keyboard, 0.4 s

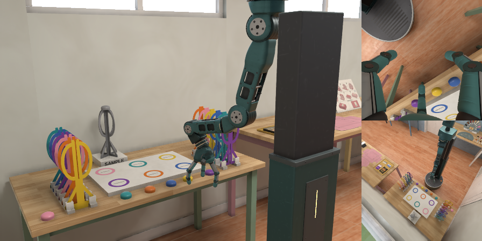R 83 602 1426, -8 100 2, -80 -8 59, 113, tips 0 -67 153, 55 32 153, -55 32 153. Base. Camera 1416, -1 22 98, 100 2 0

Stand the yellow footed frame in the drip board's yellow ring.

> a3 r1 s1 i1 q1 x30 thumb 0 11 0 index -12 -7 0 middle 12 -7 0
